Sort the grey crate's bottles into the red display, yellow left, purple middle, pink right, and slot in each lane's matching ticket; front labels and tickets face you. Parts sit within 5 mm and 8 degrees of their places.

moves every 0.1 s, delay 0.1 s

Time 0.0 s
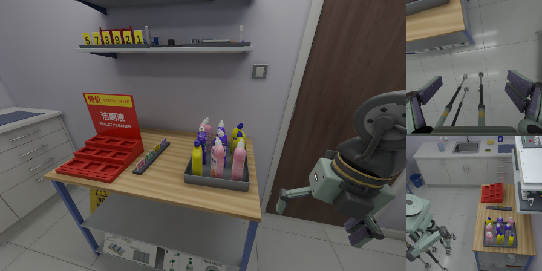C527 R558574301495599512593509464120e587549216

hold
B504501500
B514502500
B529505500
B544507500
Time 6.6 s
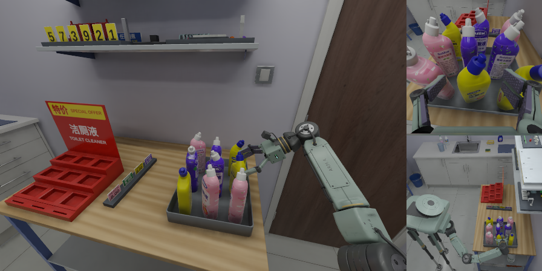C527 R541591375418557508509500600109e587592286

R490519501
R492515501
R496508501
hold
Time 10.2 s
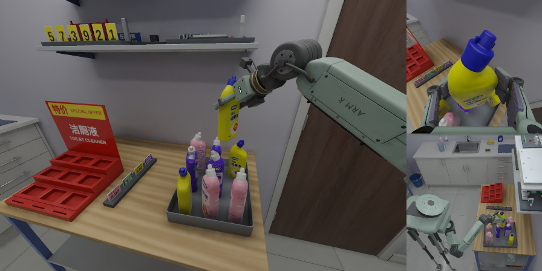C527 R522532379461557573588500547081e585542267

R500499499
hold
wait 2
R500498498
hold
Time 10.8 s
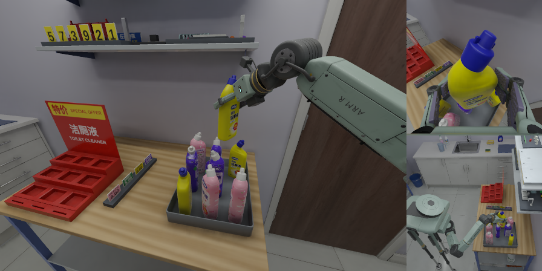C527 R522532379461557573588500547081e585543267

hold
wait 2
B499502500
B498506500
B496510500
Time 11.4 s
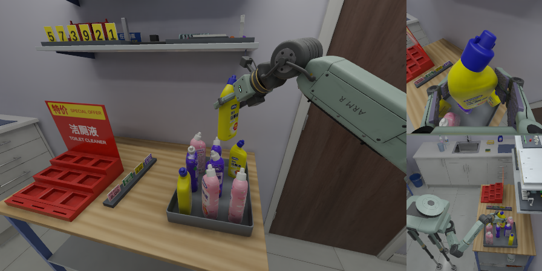C527 R522532379461557573588500547081e585543267

B495515500
B493519500
B492523500
B491526500
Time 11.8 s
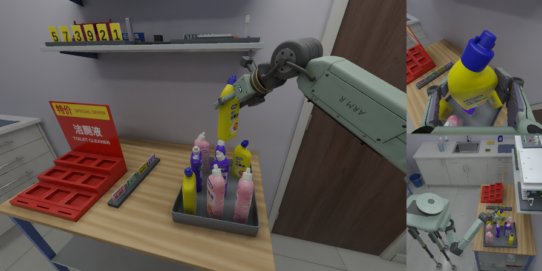C527 R522532379461557573588500547081e585543267

B490530499
B489533499
B489536500
B488539500
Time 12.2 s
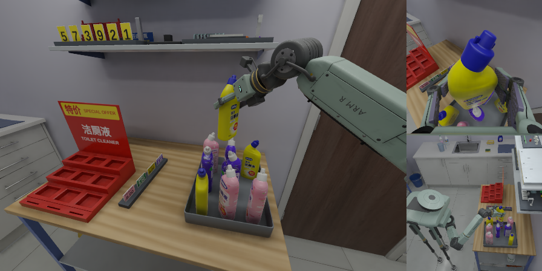C527 R522532379461557573588500547081e584543267

R499499500 B487541500
B485543499
B485544500
B485545500
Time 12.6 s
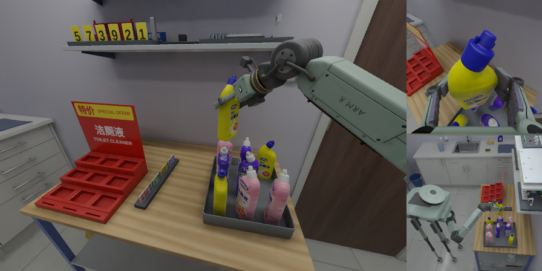C527 R522532379461557573588500547081e586543267

B484547500
B484548499
B485547499
B485546499
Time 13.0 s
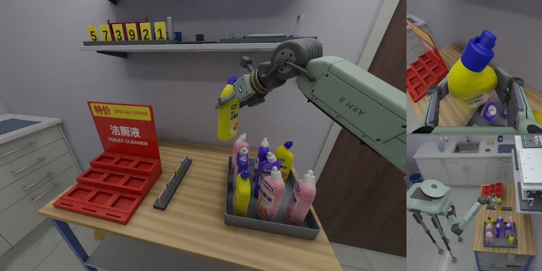C527 R522532379461557573588500547081e586543267

B485545500
B485543500
B486543500
B487541500
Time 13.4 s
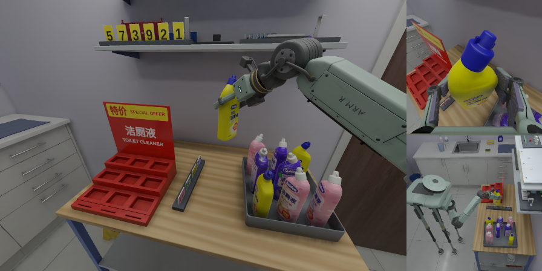C527 R522532379461557573588500547081e586543267

B488538500
B488535500
B489533499
B490528499
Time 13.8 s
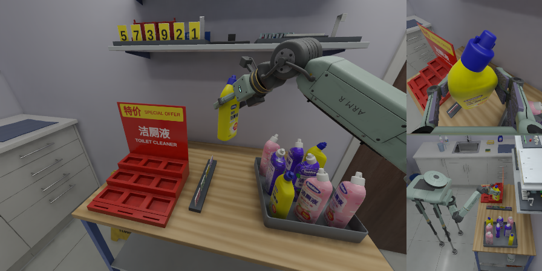C527 R522532379461557573588500547081e585543267

B492525500
B493521500
B495517500
B496512500
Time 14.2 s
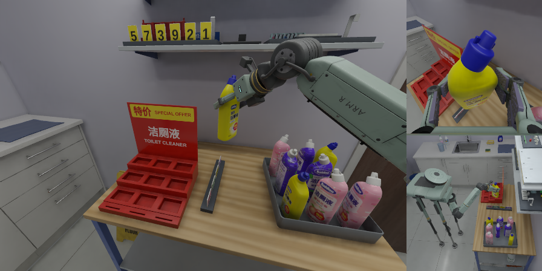C527 R522532379461557573588500547081e585543267

B497508500
B498505500
hold
hold
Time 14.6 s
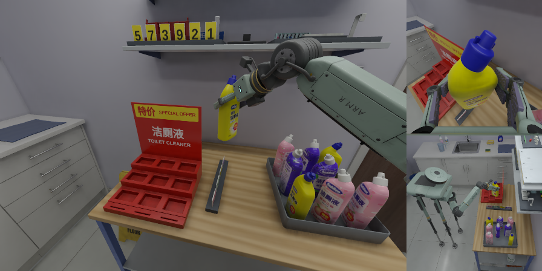C527 R522532379461557573588500547081e586543267

hold
hold
hold
R492510497500503500500e503508503
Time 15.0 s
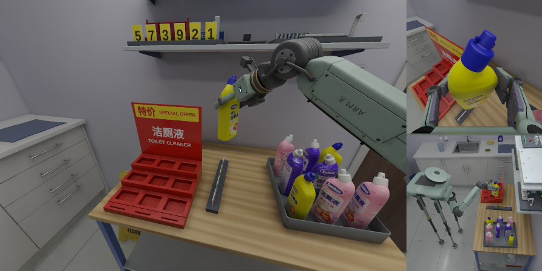C527 R522532379461557573588500547081e585543267

R482521496500506500500e503507502
R469530500500507500500e500506509
R462532504500506500500e496506519
R456533509500504500500e493512533
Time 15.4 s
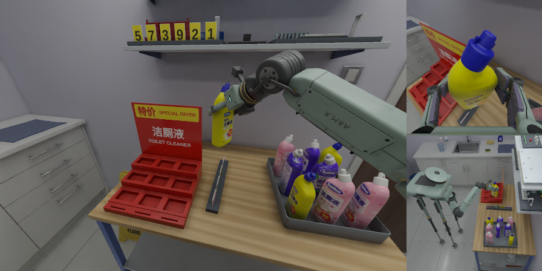C527 R515539379466556575591499541081e586545269

R456531512500503500500e488506535
R454530514499502500500e484500535
R454528515500502500500e481505539
R453527516500502500500e477507543
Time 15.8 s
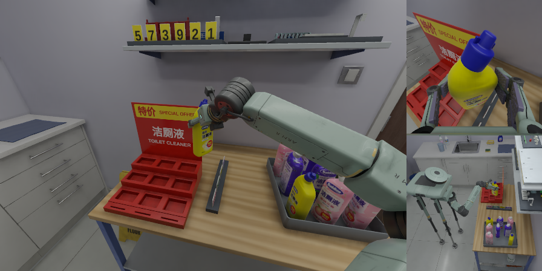C527 R497553384470557577593499536081e582547282

R454526518500503500500e473503541
R453523519500505500500e467508546
R452520519500508500500e460505546
R452514521500512500500e450497545
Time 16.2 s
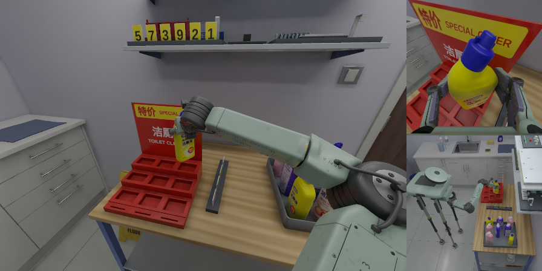C527 R478564391474556578595499532081e571550300

R454507522500516500500e441497544
R456502519500519500500e435498541
R458500516500520500500e432500535
R460497514500520500500e429502530
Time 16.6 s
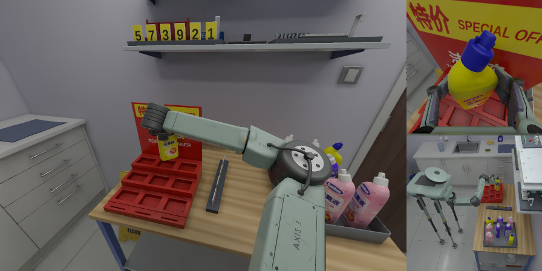C527 R461569399487557581599500515081e548550318

R460498511500520500500
R462501510500520500500
R464503510501520500500
R468508510501521500500
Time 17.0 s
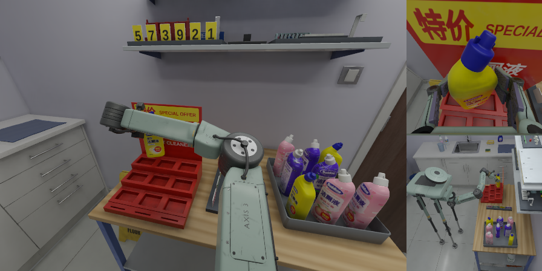C527 R442570405513557581599500484081e519550328

R471515509500520500500
R478519506500516500500e445510497
R486520504500511500500e462510497
R495511502e484504498
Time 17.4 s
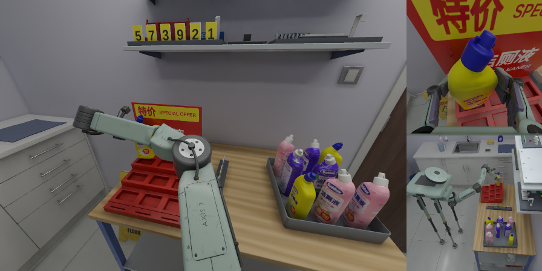C527 R430576409534557574591500458081e491553328

R499504500500502500500
hold
hold
hold
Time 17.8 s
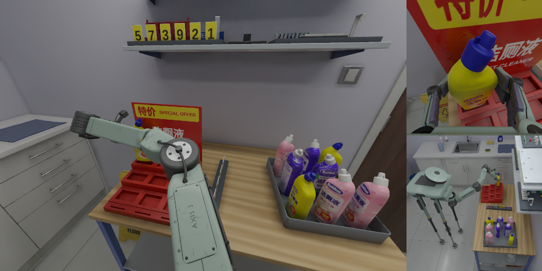C527 R428579409538557573589500454081e487554327

hold
R501498501
hold
hold
hold
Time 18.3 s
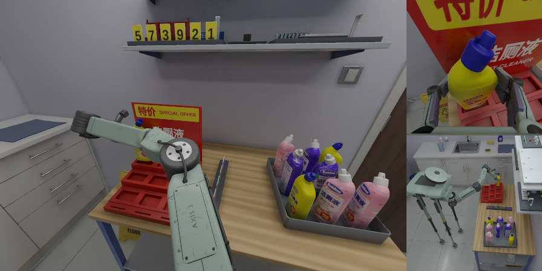C527 R429579410538557573589500454081e487554327

R501504500500501500500
R501509501500502500500
R501513501
R500512500
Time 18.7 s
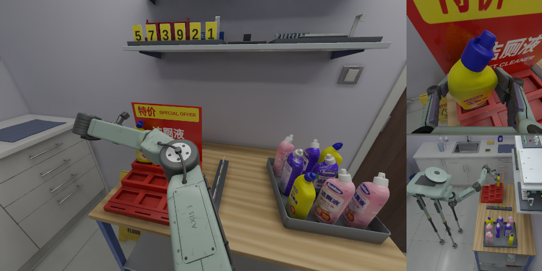C527 R429582410539557572588500452081e487556328

R500512499
R500512499
R500508500
hold
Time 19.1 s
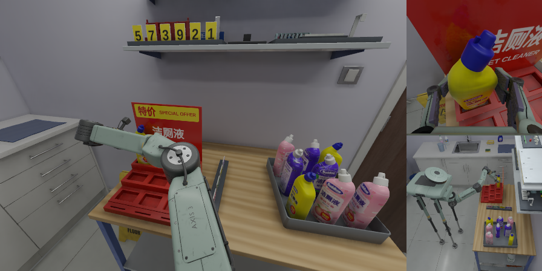C527 R429587410539557572588500452081e487558328

hold
R500501500500500500512
hold
hold
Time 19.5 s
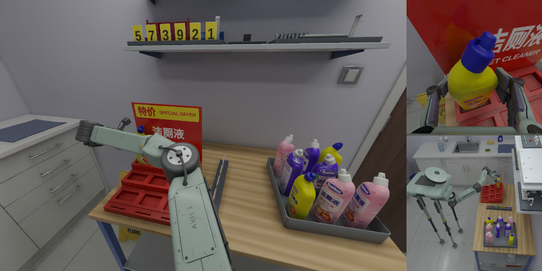C527 R429588410539557572588500452085e487559329

hold
hold
hold
R499494497
R496485492
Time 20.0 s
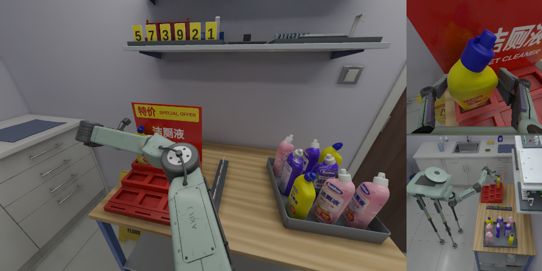C527 R429588410539557572588500452093e487559329

R495476487500499500500
R495473485500498500500
R501474481499495500500
R509476473499491500500
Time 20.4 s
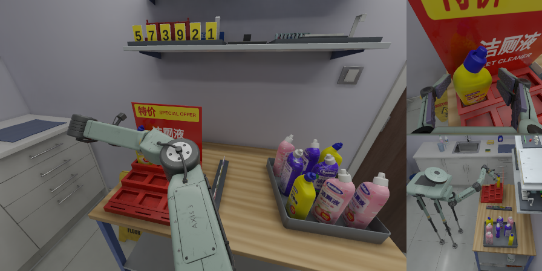C527 R427580406538557573589500453093e487554327

R521481466499491500497
R533488462499492500500
R541495462499494501496
R547498461498496500500
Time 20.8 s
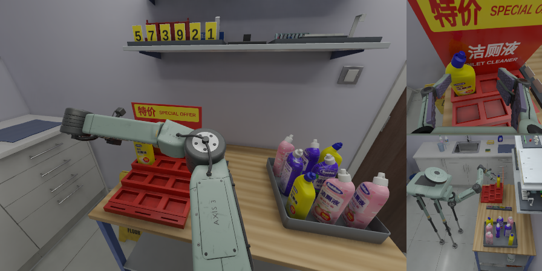C527 R433572395530557576593500463092e504547327

R548499462498498500500
R547500465498498500500e552500489
R550501466499497500496e555504486
R551501469499497500500e555505482
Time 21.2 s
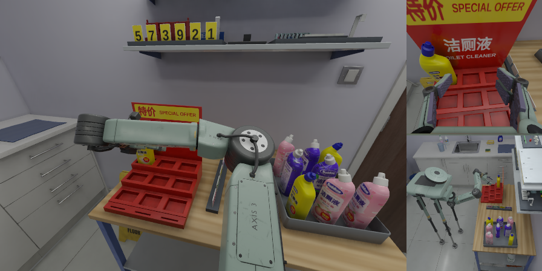C527 R454571377524558578595500470089e529545324

R553500472498497500497e557507477
R554499475498496500500e557511473
R557499477499496500500e561506461
R557499479499495500500e561503451
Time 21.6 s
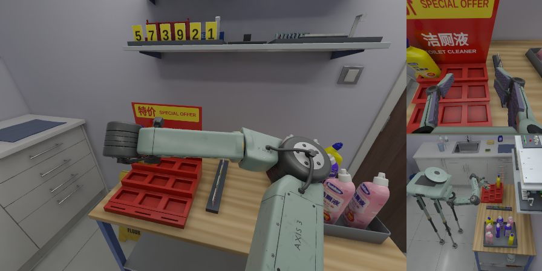C527 R472571367520559578597500475083e553548315

R558499481498494499497
R557498484498494500500
R558499486499494500500
R558498487499494500500
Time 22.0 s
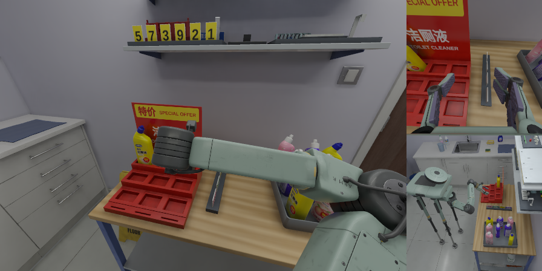C527 R498570358512560579599500484080e577554294

R558498487499494500497
R559499487499494500500
R557499487499494500500
R558499487499495500500e514545450
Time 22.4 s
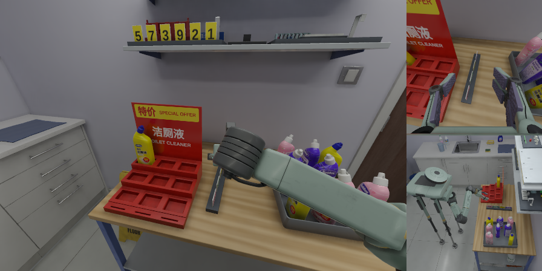C527 R519569353506561579600500493077e593571270

R557499487499495500496
R557501486499495500500
R557501485500496499496
R558502484500497499500
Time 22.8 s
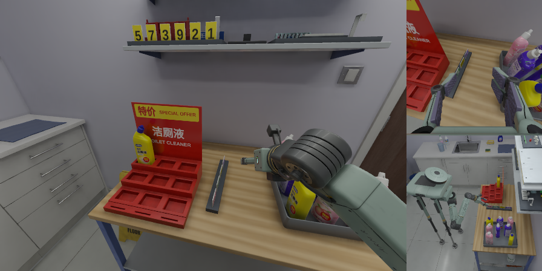C527 R543569347499562579600500501073e597589251

R556504484500498500500
R558506484499498500500
R555509488499498500496
R556514494499497500500
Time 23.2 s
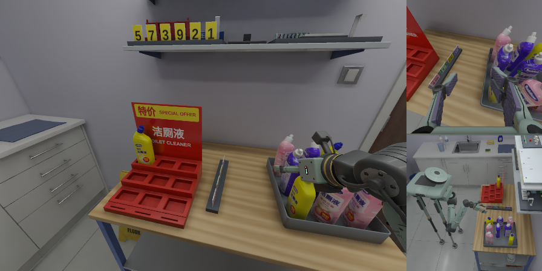C527 R569570340495562579600500506070e596600237

R548518501500496500500
R538520506500496499500
R521515507500497499500
R509508505
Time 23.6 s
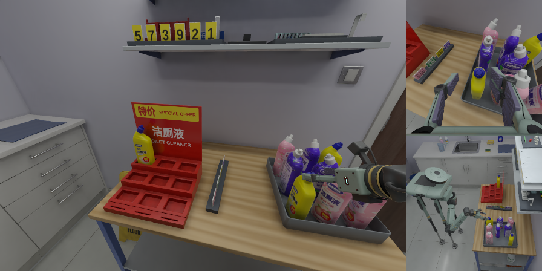C527 R589577340490562578599500512066e593608233

hold
hold
hold
hold
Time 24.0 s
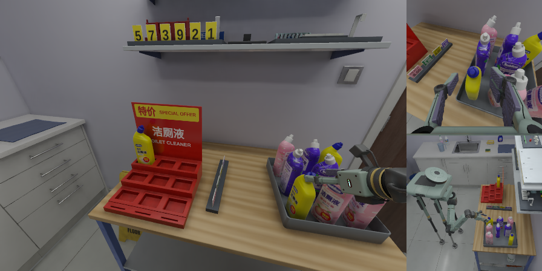C527 R592579341490562578599500513066e593609234

R497513505499503500504e497510503
R495528511499506500506
R495539516499506500500
R497539517500504500500
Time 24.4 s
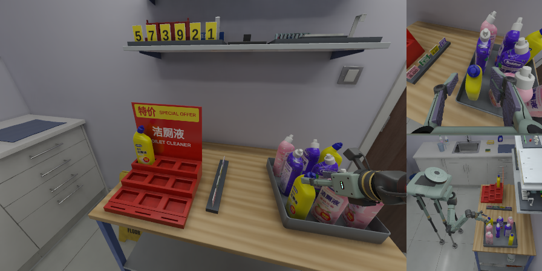C527 R590584343493563578600500509069e592613234

R498534515
R499528513
R500521510
R500515507
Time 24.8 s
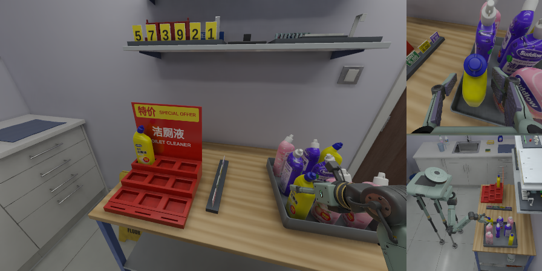C527 R590599349496563578600500505072e588622235

R500508504
R500503501
hold
R500500499500500500460
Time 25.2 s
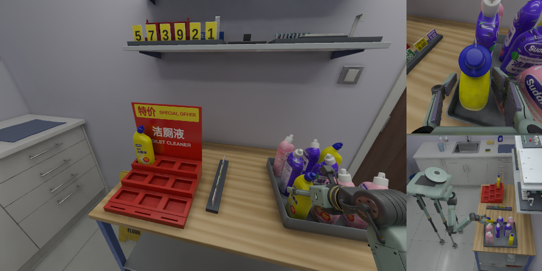C527 R590603351496563578600500506072e587624236

R500500500500500500460
R500500500500500500460
R500500500500500500464
R500500500
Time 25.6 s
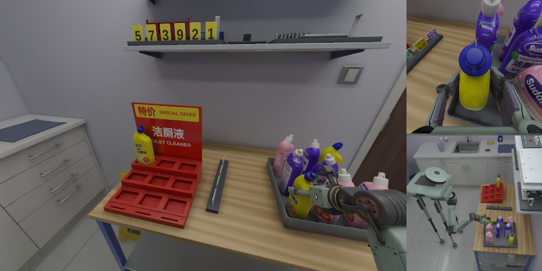C527 R590603351496563578600500505057e587624236

hold
hold
hold
hold
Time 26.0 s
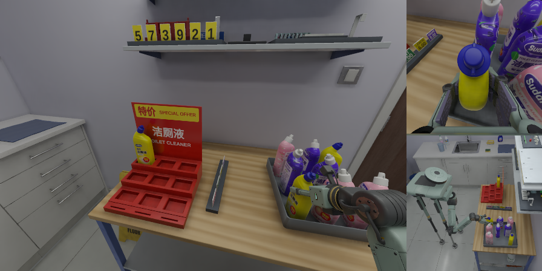C527 R590603351496563578600500505046e587624236

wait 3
R499500500
hold
hold
R498485501500499500500
R496469502500498500500
